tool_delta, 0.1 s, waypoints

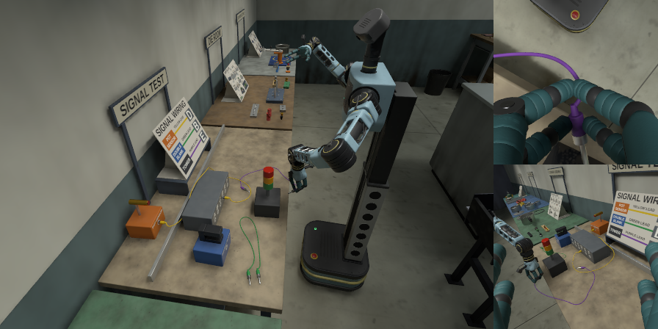R 282 431 1642, -58 16 -80, -77 21 60, 112, tips 19 -66 131, 19 66 131, -19 66 131, -19 -66 131. L 238 895 1024, 12 99 6, 38 1 -93, 0, tips 18 3 130, 19 -7 130, -19 -10 130, -19 14 130. Base. Camera 973, -1 59 81, 100 3 0

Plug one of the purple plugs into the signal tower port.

R500500500500500500500 L492528499496500527500t500487493i500519490m500518491r500482491 B500500500
